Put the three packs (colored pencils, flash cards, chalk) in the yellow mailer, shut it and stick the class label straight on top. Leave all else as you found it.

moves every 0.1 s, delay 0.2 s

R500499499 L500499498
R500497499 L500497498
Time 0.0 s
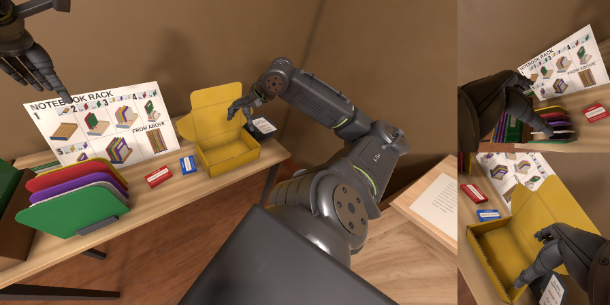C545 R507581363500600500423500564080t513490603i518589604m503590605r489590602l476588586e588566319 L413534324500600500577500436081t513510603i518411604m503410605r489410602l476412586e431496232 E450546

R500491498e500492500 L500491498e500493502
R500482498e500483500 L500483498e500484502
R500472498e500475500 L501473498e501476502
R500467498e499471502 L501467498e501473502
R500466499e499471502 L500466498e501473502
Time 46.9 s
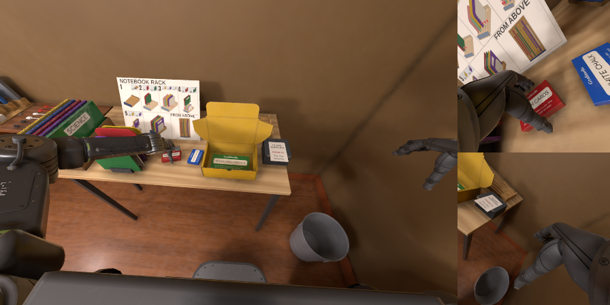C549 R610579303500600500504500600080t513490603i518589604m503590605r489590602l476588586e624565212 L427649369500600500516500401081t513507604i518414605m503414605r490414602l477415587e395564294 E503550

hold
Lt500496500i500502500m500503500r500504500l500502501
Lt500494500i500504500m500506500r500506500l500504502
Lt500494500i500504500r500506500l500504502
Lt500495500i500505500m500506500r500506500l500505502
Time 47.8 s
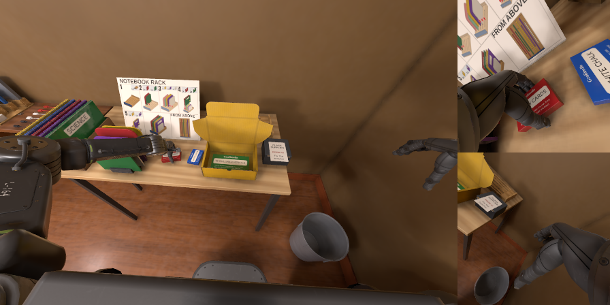C549 R610579303500600500504500600080t513490603i518589604m503590605r489590602l476588586e624565213 L427649369500600500516500401063t513498604i518422605m504423605r490424602l477422591e395564294 E503550

Lt499500500m500505500r500502500l500503500
Lt499500500i500505500m500505500r500499500l500496499
Li500505500m500499500
Li500505500m500499500
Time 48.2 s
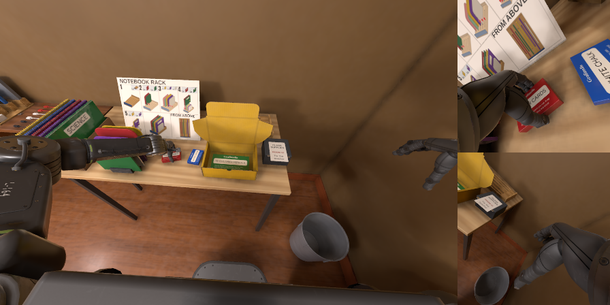C549 R610579303500600500504500600080t513490603i518589604m503590605r489590602l476588586e624565213 L427649369500600500516500401056t513496604i518427605m504428605r489428602l477430593e395564294 E503550

Lt500491500i500502500m500502500r500501500
Lt501483500i500506500m500505500r500502500
L499498499t501477498i500509499m500506499r500503500
L499491499t501479498i499511499r500503500
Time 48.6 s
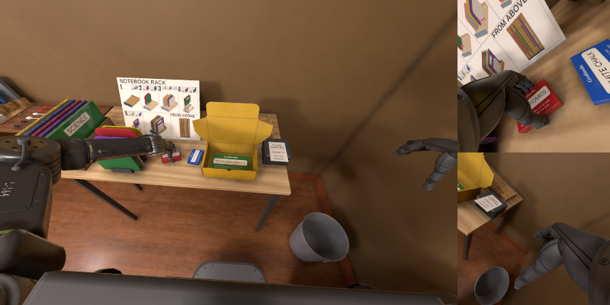C549 R610579303500600500504500600080t513490603i518589604m503590605r489590602l476588586e624565213 L427649369500600500516500401054t513495604i518428605m503428605r489428602l477425592e395564294 E503550

L499482499i499512499m500507499
L500467499e492481495
L501454498e491474495
L507441495
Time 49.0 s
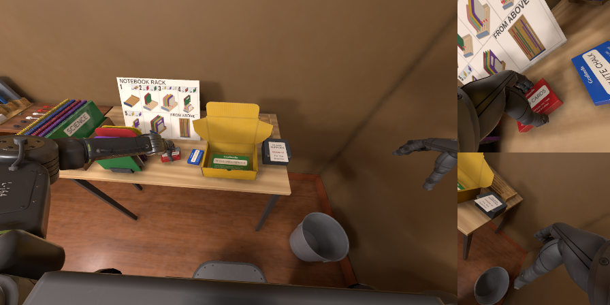C549 R610579303500600500504500600080t513490603i518589604m503590605r489590602l476588586e624565212 L427645369500600500516500401053t513494605i517428605m503428605r489428602l477425592e393562293 E503550

L517437490500502500500
L535445482499505500500
L552459474499508500500e504480503
Re500498500 L564473470499509500500e513486510
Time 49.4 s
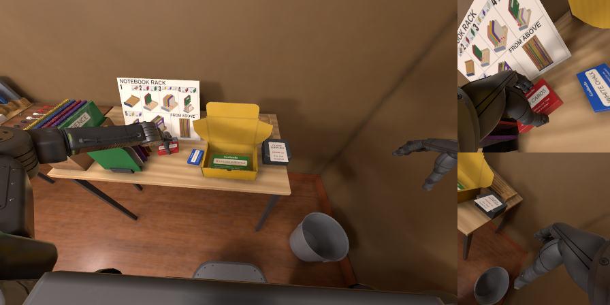C549 R610579303500600500504500600080t513490603i518589604m503590605r489590602l476588586e624565212 L430629368500600501516501401053t513494605i517428605m503429605r489429602l477425592e390552290 E503550

L570480469500510500500e519489517
L573482471500510500500e524492521
L574483473500510499500e532491525
L574486477499510499500
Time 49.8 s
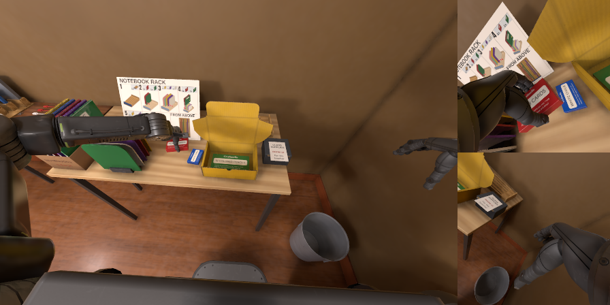C549 R610579303500600500504500600080t513490603i518589604m503590605r489590602l476588586e624564212 L450619359500600501506501400053t513494605i517428605m503429605r489429602l477425592e394548294 E503550

L573490484499509499500
L564502495499507500500
L553512505500505500500
L538518512e538512519
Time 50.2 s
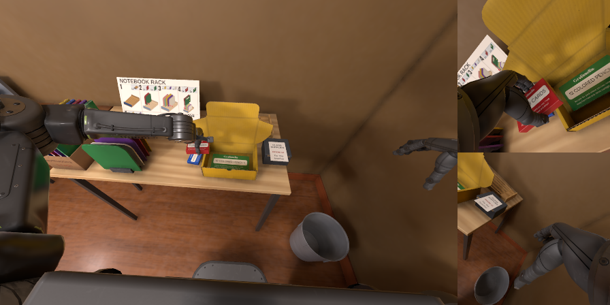C549 R610579303500600500504500600080t513490603i518589604m503590605r489590602l476588586e624564213 L476615353500600500495500400053t513494605i517428605m503429605r489429602l477425592e407546303 E503550

L526518513e528512513
L514512509e519508508
Le510504504
hold
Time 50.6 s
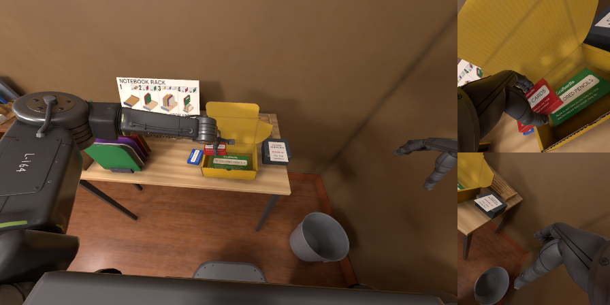C549 R610579303500600500504500600080t513490603i518589604m503590605r489590602l476588586e623564212 L486621356500600500492500400053t513494605i517428605m503429605r489429602l477425592e417551308 E503550

hold
hold
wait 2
L500509502
L502520505t499480498i500512499
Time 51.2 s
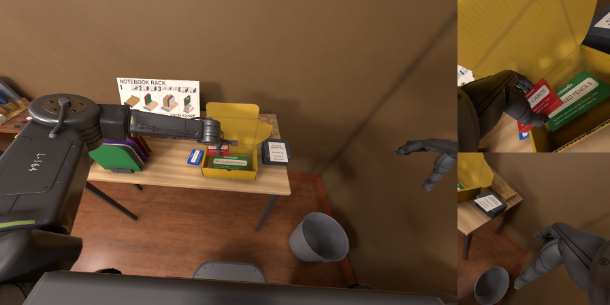C549 R610579303500600500504500600080t513490603i518589604m503590605r489590602l476588586e624564212 L487622357500600500492500400053t513494605i517428605m503429605r489429602l477425592e418551309 E503550

L503536507
L503546506
L501548503e513530502
L500543501e511525501
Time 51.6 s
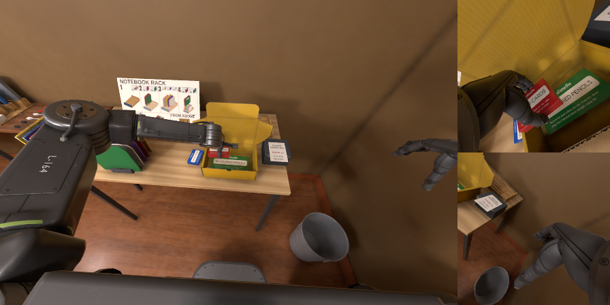C549 R610579303500600500504500600080t513490603i518589604m503590605r489590602l476588586e624564212 L488631359500600500492500400053t512494605i517429605m503429605r489429602l477425592e421557310 E503550

L499533500e508519500
L499525499e507516500
L499516498e505510500
Le503505500
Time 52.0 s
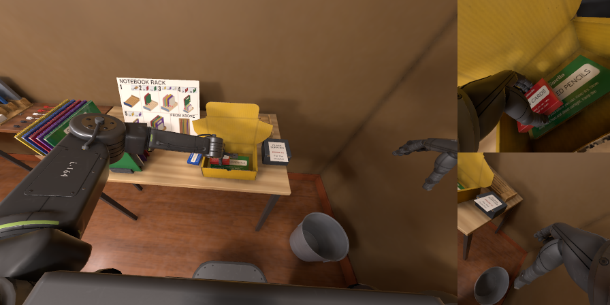C549 R610579303500600500504500600080t513490603i518589604m503590605r489590602l476588586e624564212 L489644359500600500492500400053t512494605i517429605m503429605r489429602l477425592e424564310 E503550

L499502499
hold
hold
Lt500485499i500508500m500505500
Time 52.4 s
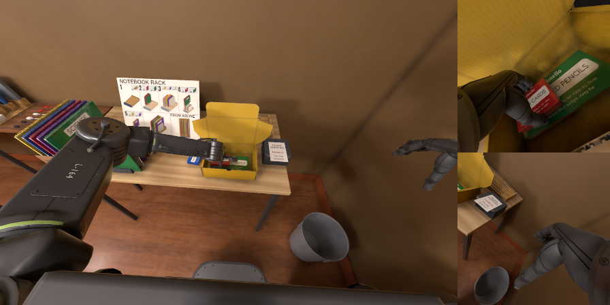C549 R610579303500600500504500600080t513490603i518589604m503590605r489590602l476588586e624564212 L488646359500600500492500400054t512495605i517428605m503428605r489428602l477425592e425565310 E503550

Lt500495500i500503500m500502500r500501500
Lt500501500i500499500m500499500r500499500
Lt500501500i500499500m500499500r500498500l500499499
Lt500501500i500498500m500498500r500498500l500498499
Lt500502500i500498500m500497500r500497500l500496499
Lt500505500i500494500m500494500r500493500l500494498
Lt500510500i500489500m500489500r500489500l500493497
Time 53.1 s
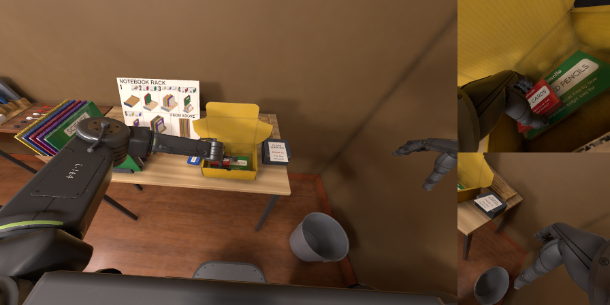C549 R610579303500600500504500600080t513490603i518589604m503590605r489590602l476588586e624564212 L489646359500600500492500400058t512497605i518426605m503426605r489427602l478426592e425565310 E503550

Lt500514498i500488499m500486499r500486500l499489494
L499499499t500515495i500485495m500484496r500484496l499487492
Lt500512494i500487494m500486495r501487495l498484490
hold
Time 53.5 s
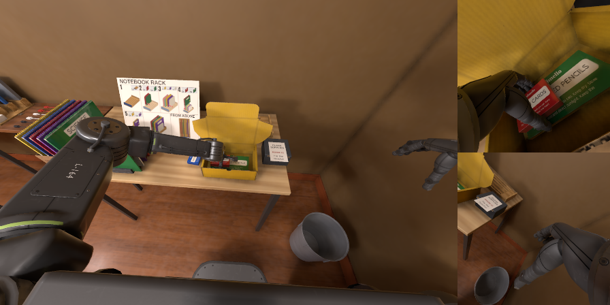C549 R610579303500600500504500600080t513490603i518589604m503590605r489590602l476588586e624564212 L488646359500600500492500400081t512509604i518414605m503413605r489412602l478417589e425565310 E503550

Ll499494495
Lt501501499
Lt502501500
L499499499t500501500
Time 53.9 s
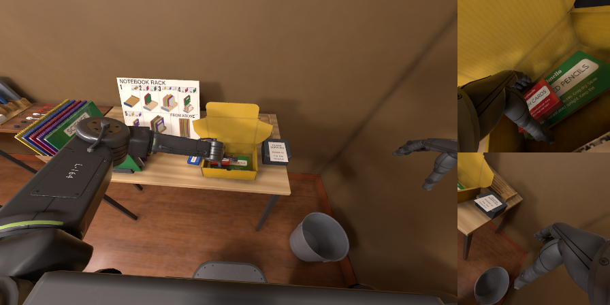C549 R610579303500600500504500600080t513490603i518589604m503590605r489590602l476588586e624564212 L488646359500600500492500400081t513519598i518402599m503402601r490402597l476405580e425565310 E503550

L499497499t499500500
L499491499t499500500
L499483499
L499471497
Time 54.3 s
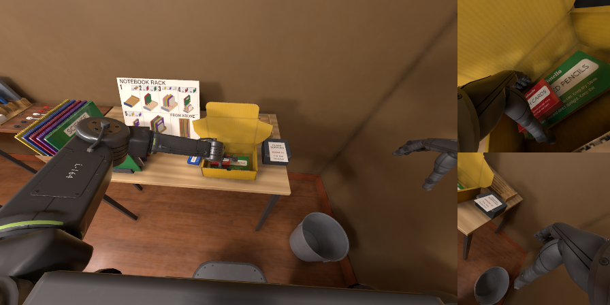C549 R610579303500600500504500600080t513490603i518589604m503590605r489590602l476588586e624564212 L488645359500600500492500400081t513519599i518402599m503401600r490402597l476404580e425565310 E503550

L497460495
L487452493500501500500e480470496
L474452493500502501500e469467491
L457463494500504502500e460472484
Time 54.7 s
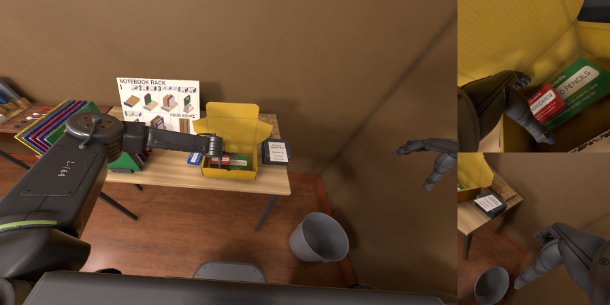C549 R610579303500600500504500600080t513490603i518589604m503590605r489590602l476588586e624564212 L488636359500600500492500400081t513519599i518402599m503401600r490402597l476404580e421559309 E503550

L443478497500505503500e453479478
L433491503500506503500e453488475
L431498508500506503500e455493473
L435500513500505503500e464495476
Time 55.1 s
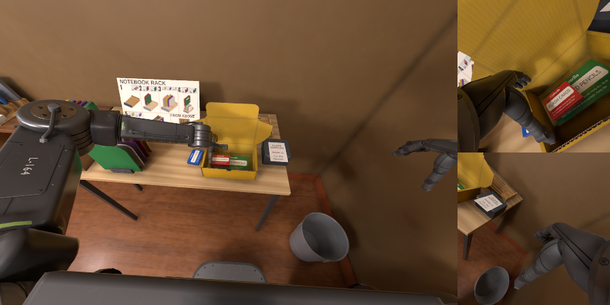C549 R610579303500600500504500600080t513490603i518589604m503590605r489590602l476588586e624565213 L475624357498600501488501401081t513519599i518402599m503401600r490402597l476404580e407550303 E503550

L442502516500505503500e474497481
L454502515
L467501513500503502500
L481501507
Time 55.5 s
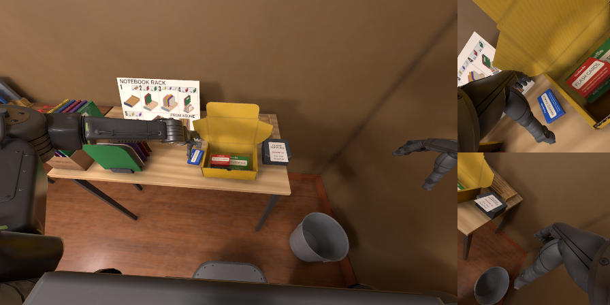C549 R610579303500600500504500600080t513490603i518589604m503590605r489590602l476588586e624565212 L455625362495600501482500402081t513519599i518402599m503401600r490402597l476404580e397549296 E503550

L491500503
hold
hold
hold
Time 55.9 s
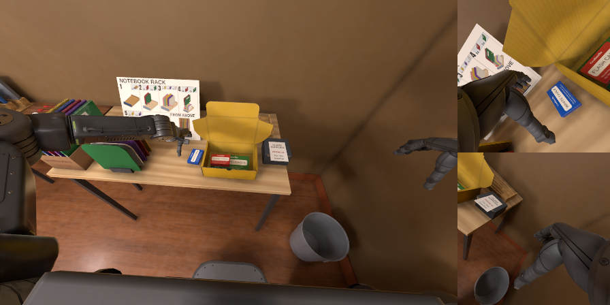C549 R610578303500600500504500600080t513490603i518589604m503590605r489590602l476588586e624564212 L448625364493600501480500402081t513519599i518402599m503401600r490402597l476404580e395549295 E503550

L501506501
L504514503
L508526507
L511535509
L512539509501499500500e520522514
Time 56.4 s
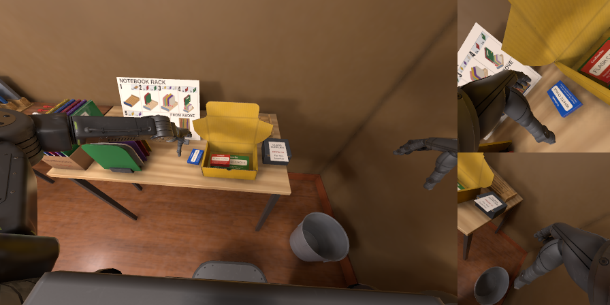C549 R610578303500600500504500600080t513490603i518589604m503590605r489590602l476588586e624564213 L449627365493600501480500402081t513519599i518402599m503401600r490402597l476404580e397551296 E503550

L513538506
L512535502
L510533500
L507528499500500500500
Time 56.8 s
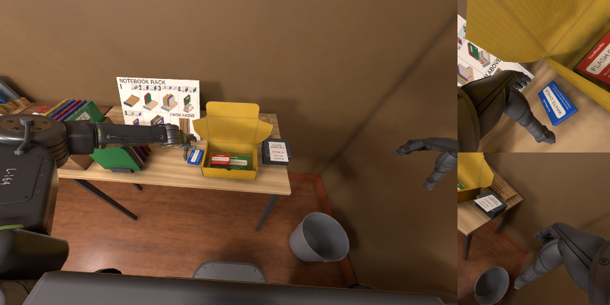C549 R610579303500600500504500600080t513490603i518589604m503590605r489590602l476588586e624564212 L453640368493600501481500402081t513519599i518402599m503401600r490402597l476404580e403558301 E503550

L505523499
L502514499
hold
L499502499
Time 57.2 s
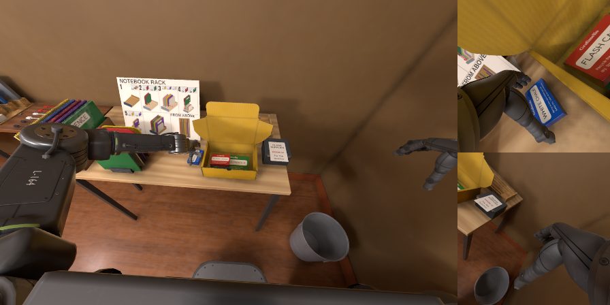C549 R610579303500600500504500600080t513490603i518589604m503590605r489590602l476588586e624564212 L455649368493600501481500402081t513519599i518402599m503401600r490402597l476404580e407564302 E503550

hold
hold
Lt500497501i500503502m500504502r500502502l500504503
Lt500495503i500505503m500506503r500505503l500506505
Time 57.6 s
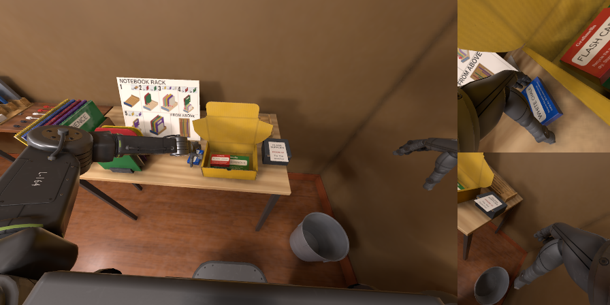C549 R610579303500600500504500600080t513490603i518589604m503590605r489590602l476588586e624564212 L455650368493600501481500402081t513519599i518402599m503401600r490402597l476404580e407565302 E503550

Li500506503r500505503l500506505
Li500506504m500505503r500506503l500505504
Lt500496502m500505502r500505502l501505503
Lt500494502i500504502m500505501r500505501
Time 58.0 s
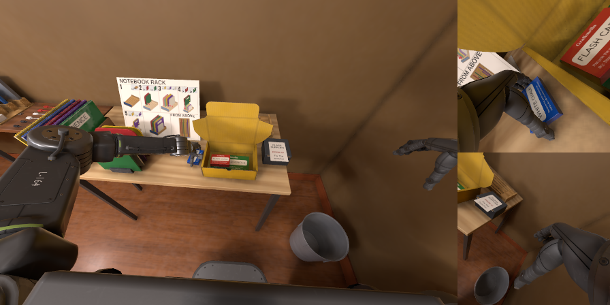C549 R610579303500600500504500600080t513490603i518589604m503590605r489590602l476588586e624564212 L455650368493600501481500402081t513515601i518409603m503408604r490407601l476411585e407565302 E503550

Lt500494502i500503501m500505500r500505500l500502501
Li500499500m500504501r499506500
Lt500502499m500506500r499506500
Lm500506501r500501500
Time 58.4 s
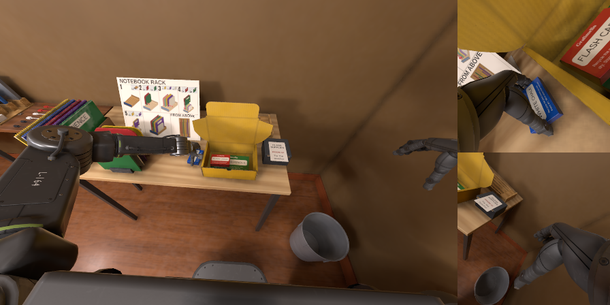C549 R610579303500600500504500600080t513490603i518589604m503590605r489590602l476588586e624564212 L455650368493600501481500402081t513510603i518410604m503413605r490414602l476415587e407565302 E503550

Lt500501500m500506500
Lm500506500l500497498
Lt500495501i500503501m500501500r500502501l500496498
Lt500485504i500508503m500503501r500503501
